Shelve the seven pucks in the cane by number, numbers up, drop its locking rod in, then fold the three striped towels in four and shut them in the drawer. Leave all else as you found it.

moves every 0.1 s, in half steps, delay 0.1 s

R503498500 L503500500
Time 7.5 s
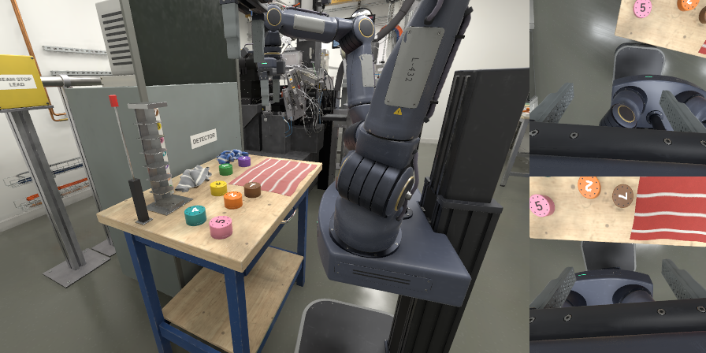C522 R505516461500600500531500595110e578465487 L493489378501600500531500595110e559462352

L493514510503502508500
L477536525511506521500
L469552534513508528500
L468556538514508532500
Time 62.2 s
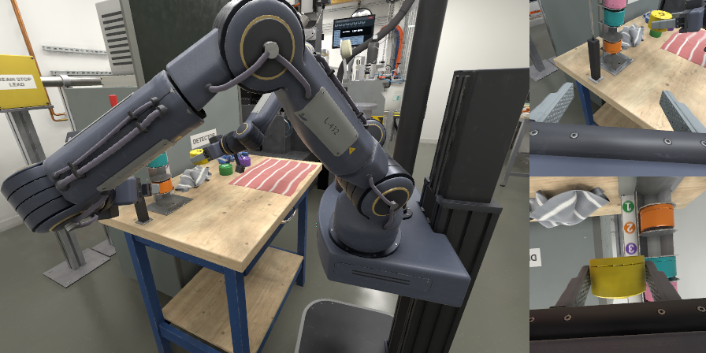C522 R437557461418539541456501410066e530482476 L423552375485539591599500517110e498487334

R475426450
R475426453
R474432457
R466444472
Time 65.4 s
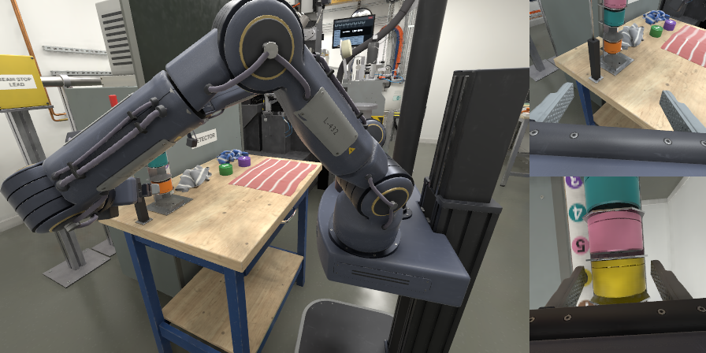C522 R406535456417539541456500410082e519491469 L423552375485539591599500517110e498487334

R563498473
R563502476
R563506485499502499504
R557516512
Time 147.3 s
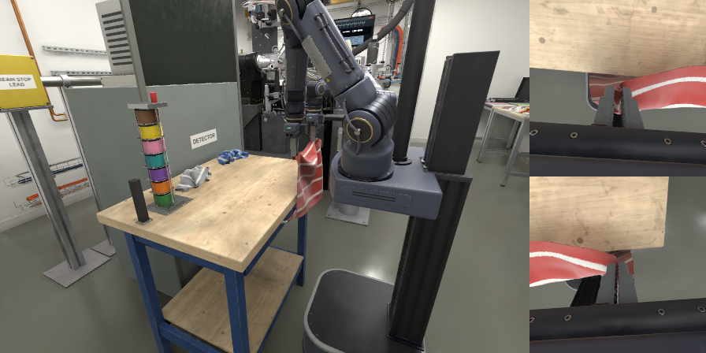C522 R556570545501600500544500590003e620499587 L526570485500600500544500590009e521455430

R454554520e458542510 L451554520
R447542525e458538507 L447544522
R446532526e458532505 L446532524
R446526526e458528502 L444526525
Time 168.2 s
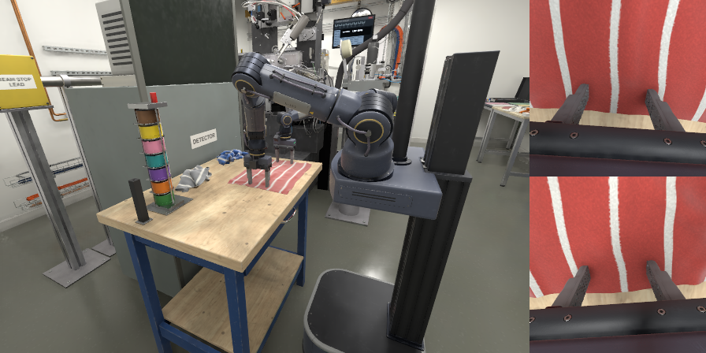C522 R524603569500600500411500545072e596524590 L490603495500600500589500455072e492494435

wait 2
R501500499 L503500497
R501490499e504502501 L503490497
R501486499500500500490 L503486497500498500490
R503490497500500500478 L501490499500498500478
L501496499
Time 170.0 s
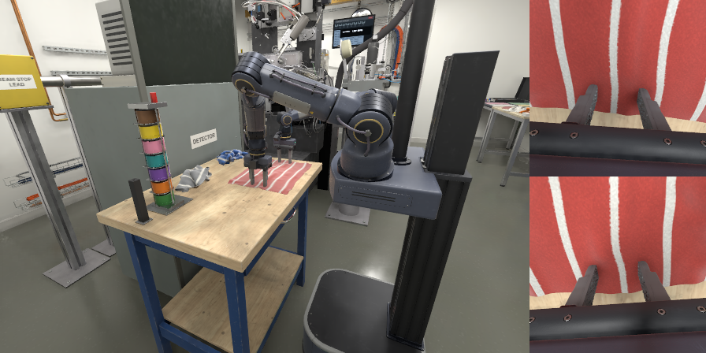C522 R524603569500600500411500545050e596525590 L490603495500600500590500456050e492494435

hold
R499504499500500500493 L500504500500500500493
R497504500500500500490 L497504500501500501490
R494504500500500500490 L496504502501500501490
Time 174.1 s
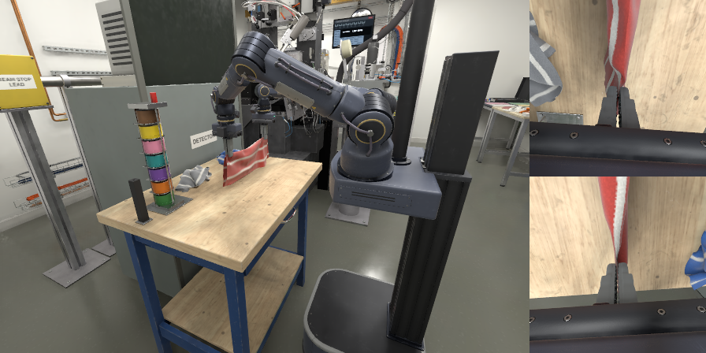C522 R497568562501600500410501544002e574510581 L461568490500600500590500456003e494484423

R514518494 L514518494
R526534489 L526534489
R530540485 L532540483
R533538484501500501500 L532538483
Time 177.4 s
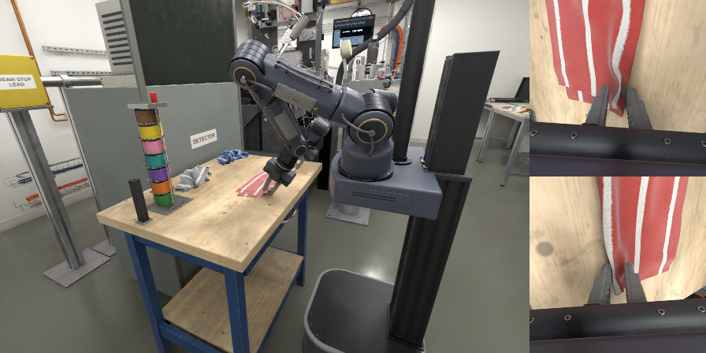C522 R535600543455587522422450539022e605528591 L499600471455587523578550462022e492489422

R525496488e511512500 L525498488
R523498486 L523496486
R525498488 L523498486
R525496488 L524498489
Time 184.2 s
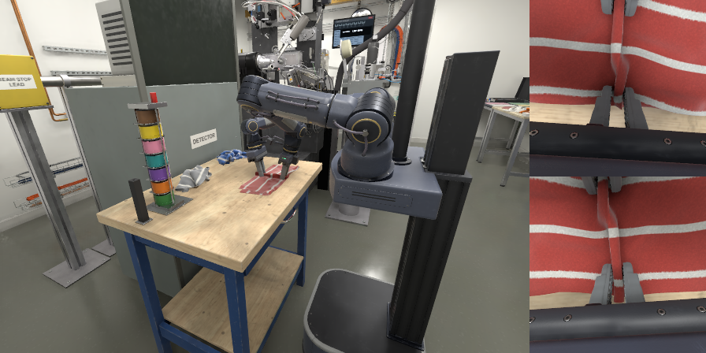C522 R495603522522597489456500410013e550530563 L518603512478597510544500590013e492507450

R506504508 L506502505
R506504508501500499495 L506502505
R506504508501502499495 L506502505
R506504508501502501495 L506502505
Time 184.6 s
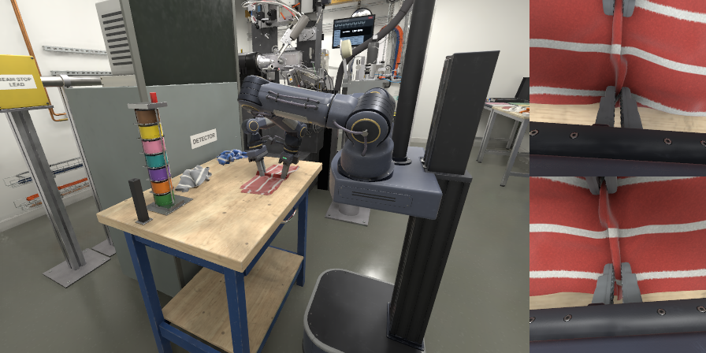C522 R495603523522597489456500410009e551529564 L518603513478597510544500590006e493508451

R506504505501500501495
hold
hold
hold
hold
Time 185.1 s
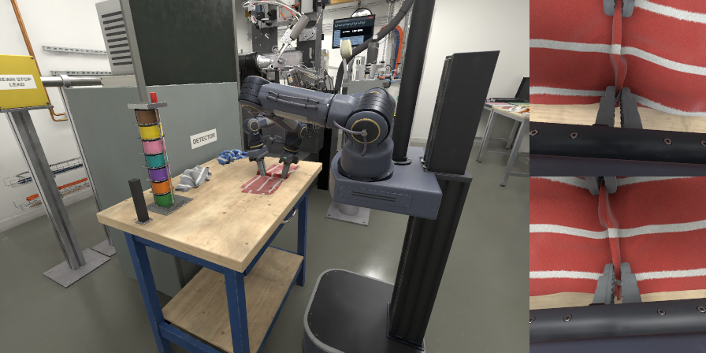C522 R496603523521597489456500410008e551529565 L519603514478597510544500590006e493508452

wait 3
R503486503 L503484497
R503466503 L501466496
R503454503 L501456496500500500495
R504450501e503480503 L500452494e499476483
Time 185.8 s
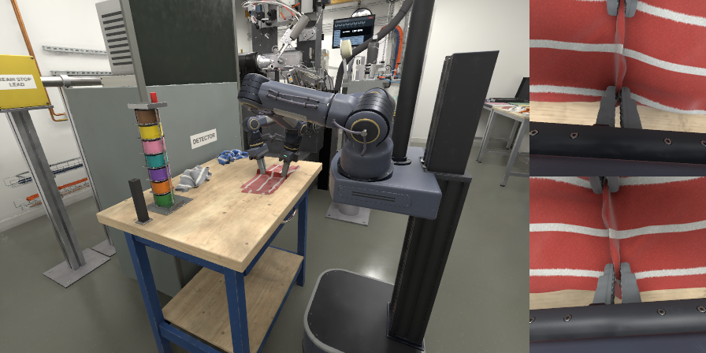C522 R496600524521597489456500410008e552527565 L519599514478597510544500590005e493505450

R504444504500504500500e504480504 L500446497500504500500e498490487
R503438508500506500500 L500440500500506500500e502468480
R503436508500506500500 L500436503501506499500e509456481
R505434507500508500500 L502432504500508500500e508460480
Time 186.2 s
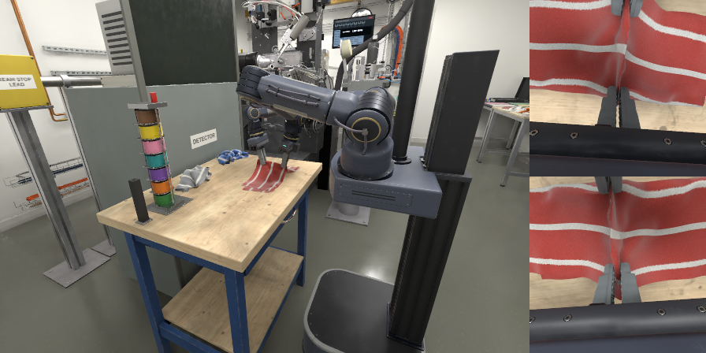C522 R496588525521597489454500411008e553522567 L518588514479597511546500589003e493499447

R503434508501508499500 L500432503500508500500e506466481
R505434510500506497500 L500434503500508500500e506468481
R505434510499506499500 L500436503500508500500e508470483
R505436513500508500500 L499436507500508500500e507476487
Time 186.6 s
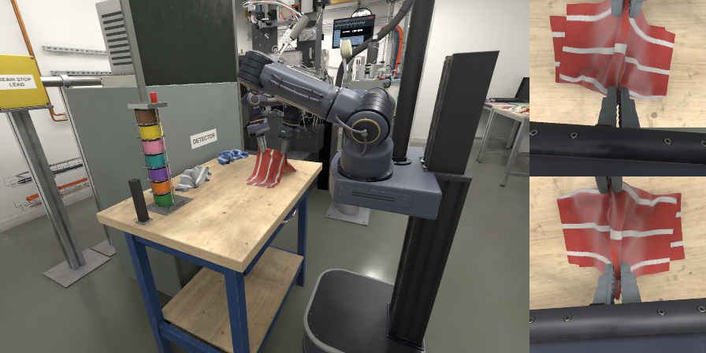C522 R497573528521597488449500414008e555514568 L518573515479597512552500586003e495491442

R508442521500514500500 L495440517500512500500
R510450528500518500500 L491450524500518500500
R511464532500524500500 L491466527500526500500
R510478531500530500500 L491478527501530501500
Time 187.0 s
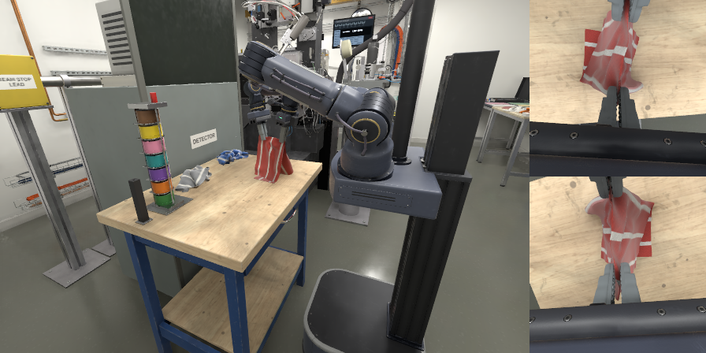C522 R498560533519597485439500421007e561506571 L516560519481597515562500579003e497486440

R511488532500532500500 L488488527501532501500
R511490535500534500500 L489490530500534500500e492522509
R512492538500532500500 L487492532500534500500e492526512
R512494541500532500500 L486494533501532501500e495524514
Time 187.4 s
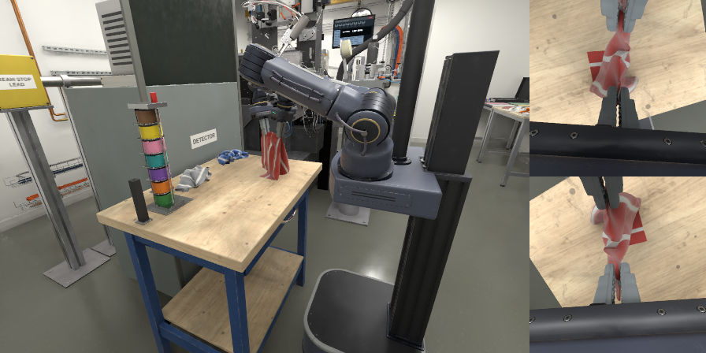C522 R500557540515597481423500436002e566504575 L514557525485597518577500564003e496488441

R512494541500534500500 L486494536501534501500
R513492539500532500500 L487494535501534501500
R513494539500532500500 L487494535501532501500
R512494541500532500500 L489494533500532500500
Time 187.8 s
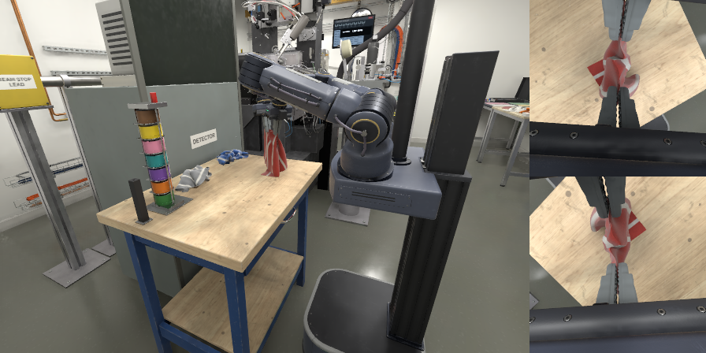C522 R503556550510597478408500460002e575502579 L511556534491597522592500540003e495494446

R512494538501532499500e526500513 L487494532500532500500
R512494541501534499500e529500513 L486494533501534501500
R512494541500534500500e527498512 L486492533501534501500
R512492541501534501500 L487492532500534500500
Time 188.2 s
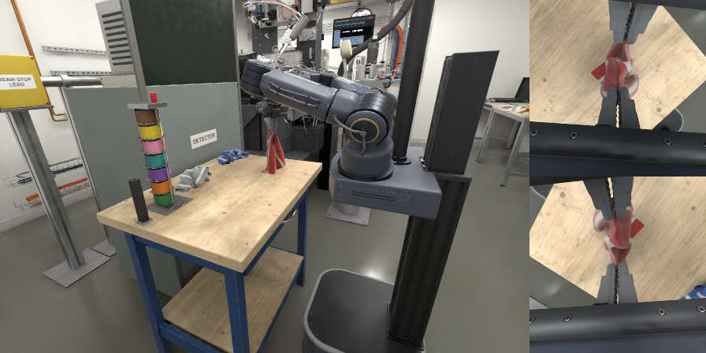C522 R505555559504597476401500484002e581501582 L507555542496597524599500516003e496498451

R512492541501532501500 L487494532500534500500
R510494539500532500500 L487494532501532501500
R512494541500534500500 L486494533501532501500e511524535
R512494541500532500500 L487494532501534501500e514524538
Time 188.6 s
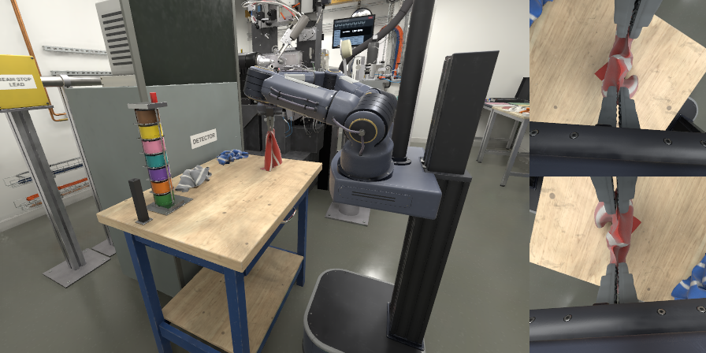C522 R507554568499597476400500506002e586500584 L505554548502597524600500494003e497500456

R512492541500532500500 L487494532501534501500e519520542
R512492538500534500500 L487492532501532501500
R512494538501532501500 L487492532500532500500
R512494538501530501500 L487494529500532500500
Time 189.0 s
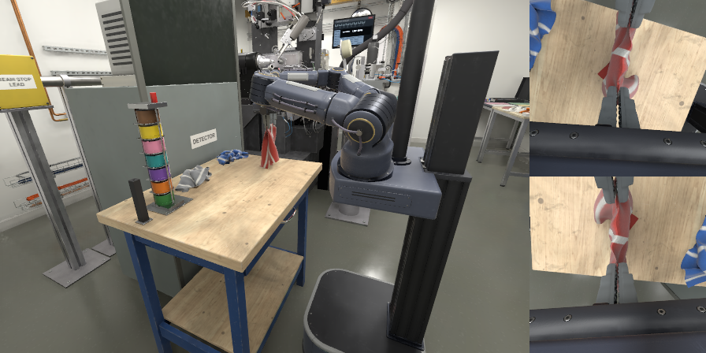C522 R510553578492597477406500534002e594498585 L501553557508597523594500467003e503505467

R508494524500520500500 L492496517501520501500
hold
R500498497
hold
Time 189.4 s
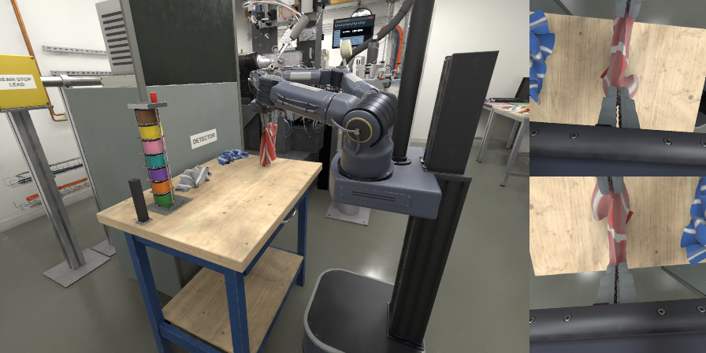C522 R511552583489597478410500544002e595497585 L500553561511597522590500456003e506506470

hold
hold
hold
L503498494
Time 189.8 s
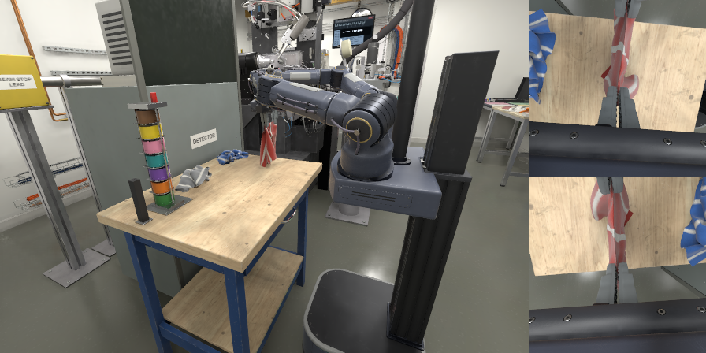C522 R511552582489597478410500544002e595497585 L500552561511597522590500456003e506506470

hold
hold
hold
hold
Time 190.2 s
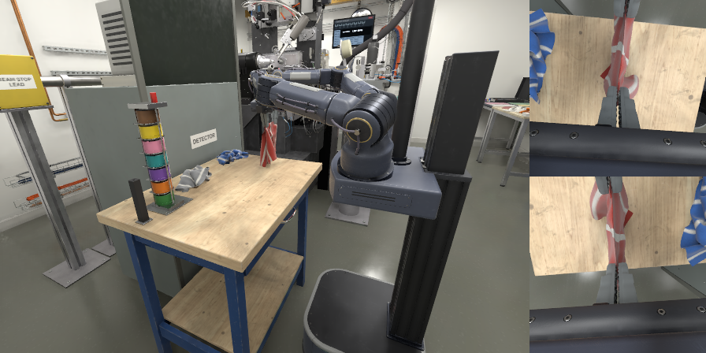C522 R511552582489597478410500544002e595497585 L500552560511597522590500456003e505506470

hold
hold
L501498496500500500537
hold
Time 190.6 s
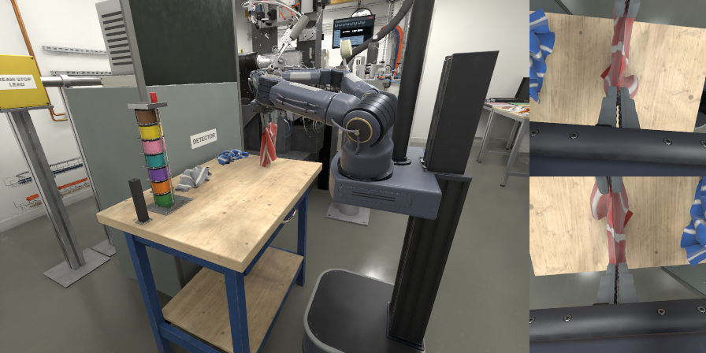C522 R511552582489597478410500544002e595497585 L500552560511597522590500456003e505506470

hold
hold
hold
hold
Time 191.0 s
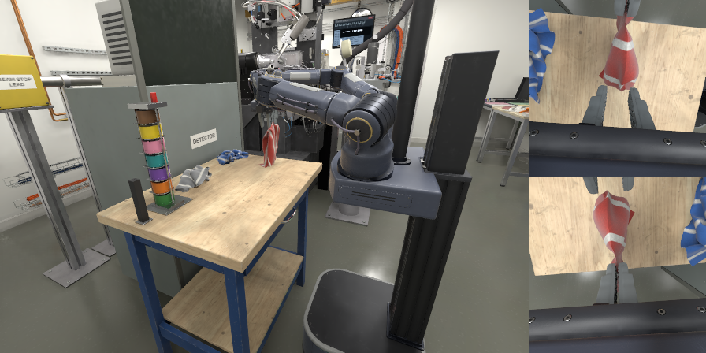C522 R511552583489597478410500544002e595497585 L500552560511597522590500456040e505506470

L501496496
L497488489
R501494496 L492480479
R505474480e501494499 L481468458
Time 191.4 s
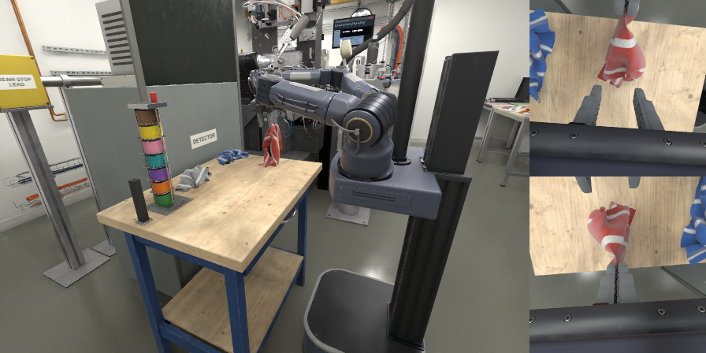C522 R511552583489597478410500544002e595497585 L500552560511597522590500456040e505505469

R508450461e505480494 L472460436
R509436451e505468488 L467456426
R511434450e502464486 L467456424500500500505
R509434451e502466486 L473468420503500497500
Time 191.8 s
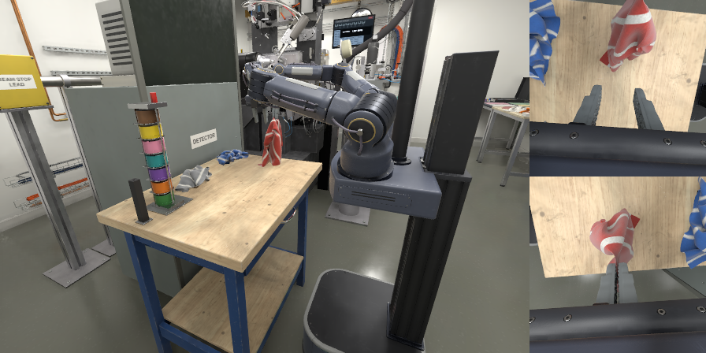C522 R512544576489597479410500544002e597492584 L494544548510597522590501456040e499501458

R511436453e501468484 L481482417507502495506e461500410
R509438451e499470483 L488498416512502492500e459514397
R509440449e498470485 L495510414517500491504e462524384
R509444449e498472485 L499518415519500491500e470532382
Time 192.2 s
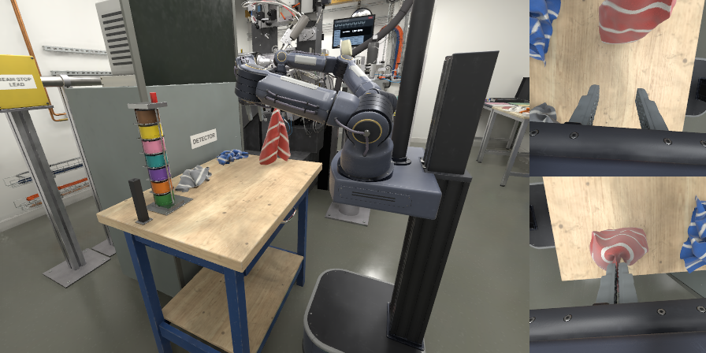C522 R514530566489597479410500544002e598485580 L489540531513595527589500455046e490500438

R510450447 L501522416521500489504e479538381
R510456447 L502522418519500488500e490542387
R510460444 L502522418519500488504e498546390
R510466444 L502522418519500491500e507552392
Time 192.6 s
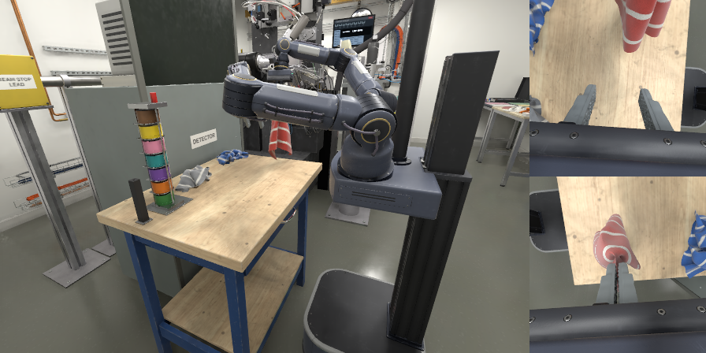C522 R516518554489597479410500544002e598477576 L489545511521588543590500456058e486510406

R509470446 L502522418519500491504
R510472444 L502522415519500491500
R512476446 L501520416518502489504
R510478447e500492494 L502520418518502489500e539566411
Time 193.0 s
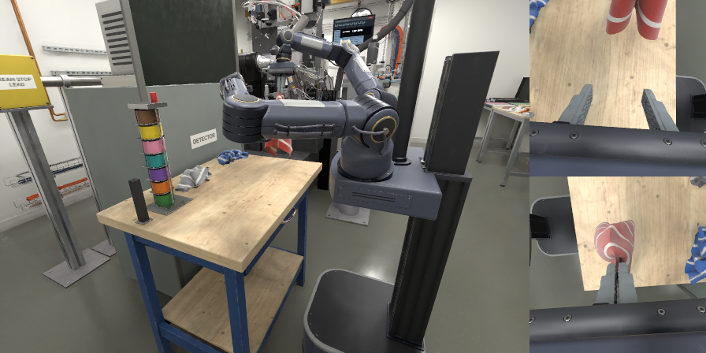C522 R518512542489597479410500544002e598472572 L489550492527579556590500456066e491521382

R509478449e490486488 L502522418521500489504
R510476447 L501522419519500491500
R510478447 L502520421517500491500
R507486466 L503512449511500494500
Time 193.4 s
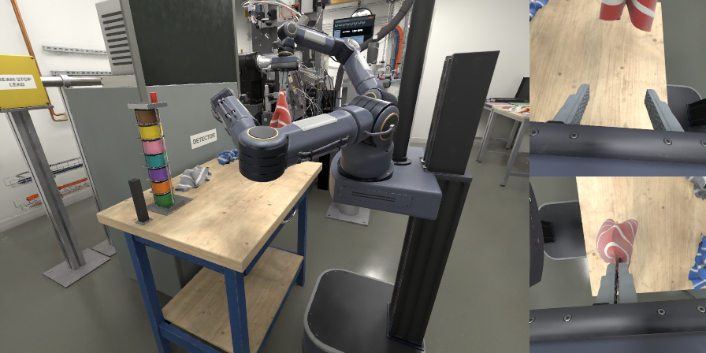C522 R520507530489597479410500544002e597469569 L489555475532567566590500456070e503535364

L502504483
hold
hold
hold
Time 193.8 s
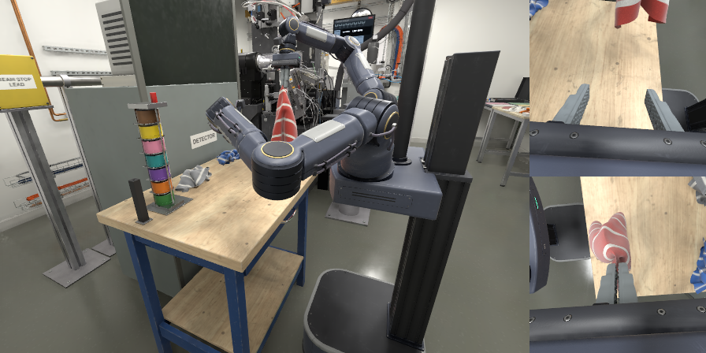C522 R520506527489597479410500544002e597468569 L489556470534564569590500456070e505537363

L501498499
hold
R504498501 L501498501
hold
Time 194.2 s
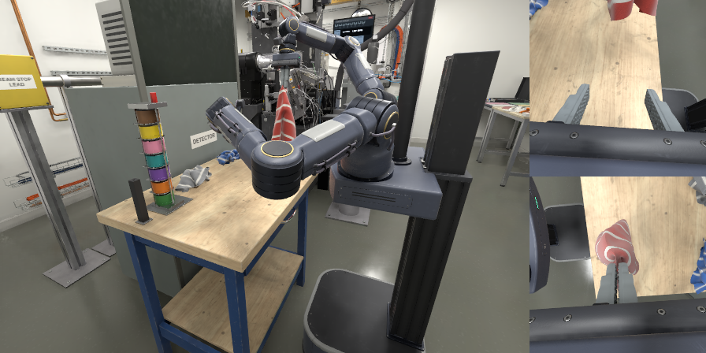C522 R520506528489597478410500544002e597468569 L489556470534564569590500456070e505537363

L501500501
hold
hold
hold
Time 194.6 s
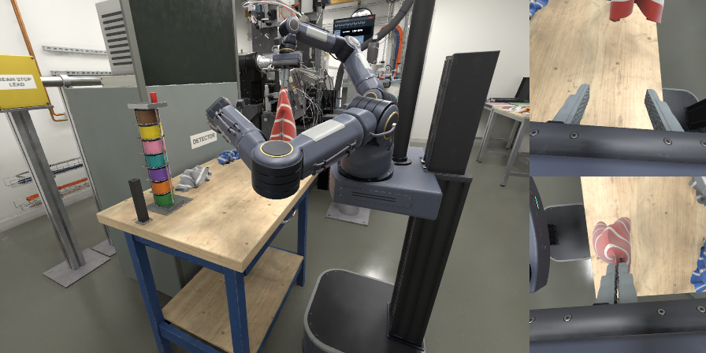C522 R520506528489597478410500544002e597468569 L489556470534564569590500456070e504537363

hold
hold
hold
hold
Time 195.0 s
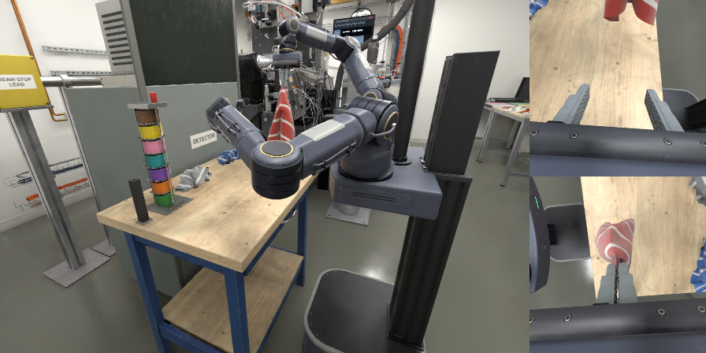C522 R520506528489597478410500544002e597468569 L489556470534564569590500456070e504537363

hold
hold
hold
hold
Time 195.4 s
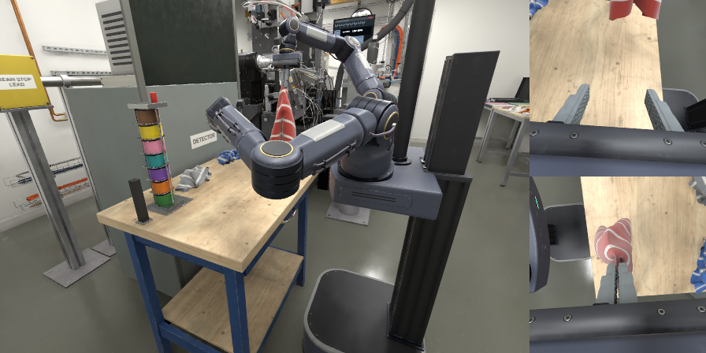C522 R520506528489597478410500544002e597468569 L489556470534564569590500456070e504537363

hold
hold
hold
hold
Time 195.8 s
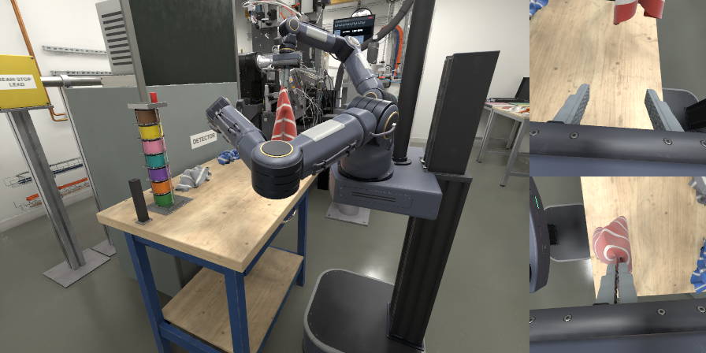C522 R520506528489597478410500544002e597468569 L489556470534564569590500456070e504537363

hold
hold
hold
hold
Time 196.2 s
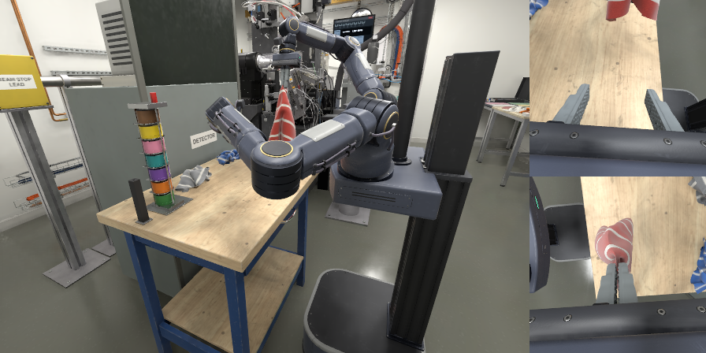C522 R520506528489597478410500544002e597468569 L489556470534564569590500456070e504537363

hold
hold
hold
hold
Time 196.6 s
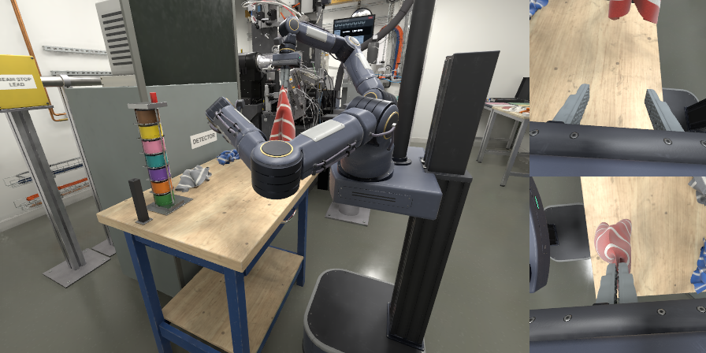C522 R520506528489597478410500544002e597468569 L489556470534564569590500456070e504537363

hold
hold
hold
hold
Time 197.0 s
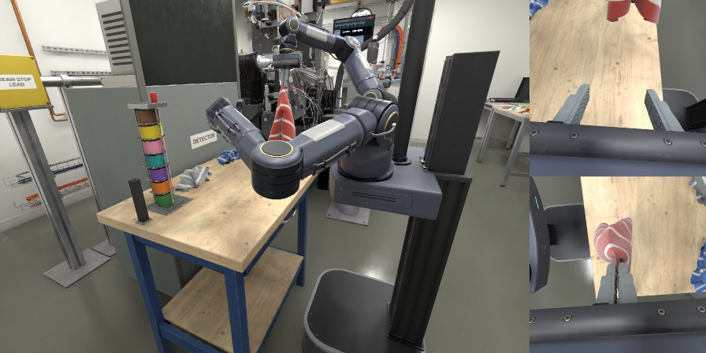C522 R520506528489597478410500544002e597468569 L489556470534564569590500456070e504537363

hold
hold
hold
hold
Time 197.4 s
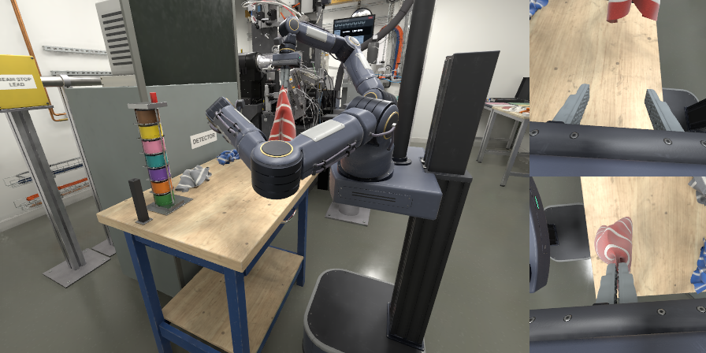C522 R520506528489597478410500544002e597468569 L489556470534564569590500456070e504537363

hold
hold
hold
R503496500499514499500 L504498501503500497500
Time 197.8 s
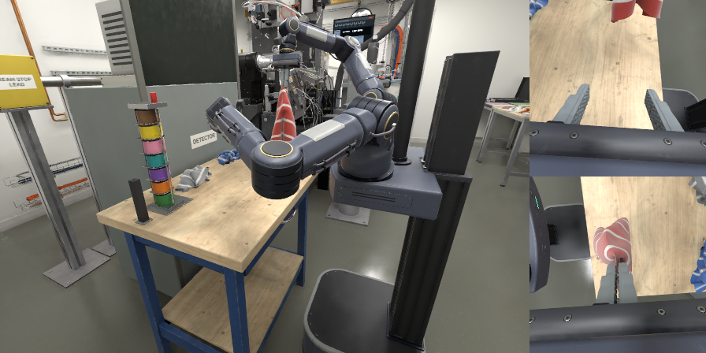C522 R520506528489597478410500544002e597468569 L489556470534564569590500456070e504537363

R501494499498530496500 L503500503506500497500
R503492497498534496500 L503502503507500498500
R501492496497534497500 L504502504507500498500
R501494499497534497500e508488491 L504500504506500497500
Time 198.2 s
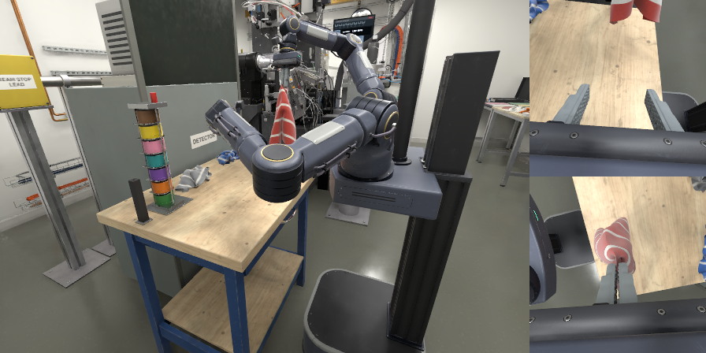C522 R520505527488597479419502559002e599466567 L489556471535562571590500456070e505539363

R501494499497534497500 L504500504506500497503
R501494499497534497500 L504502504506500497500
R501492499498534496500 L504502504506500497500
R501492499498534496500 L503502503506500497495
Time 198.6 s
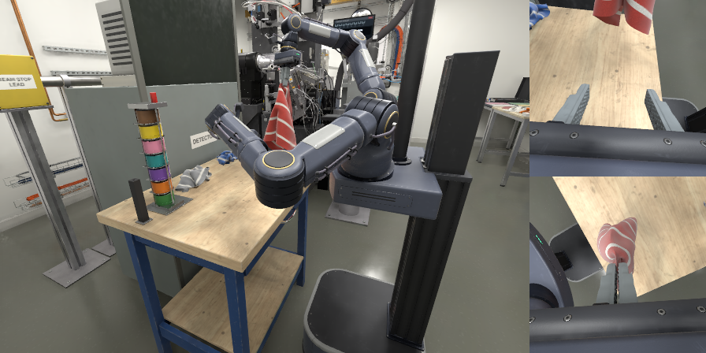C522 R520504527485597481437505578002e601462564 L489557472536557573590499456073e506542363

R501492499497534497500 L503502503507500498500
R503494497497534497500 L504500504507500498500
R503492497497534497500e504492490 L504500504506500497500e503522506
R501492499499534499500 L504500504506500497500
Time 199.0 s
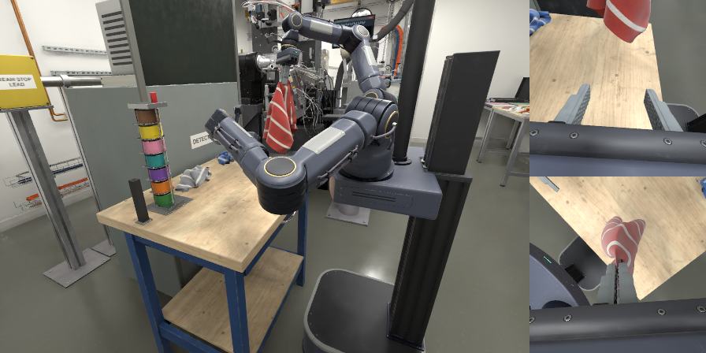C522 R519503526483597483459508591002e603459560 L490557473537553576590500456068e507545363

R501494501499532499500 L504502504506500497500
R503494500498532496500 L506502503506500497500
R501492499498534496500 L503500503506500497503
R501492499497534497500 L503500503507500498500
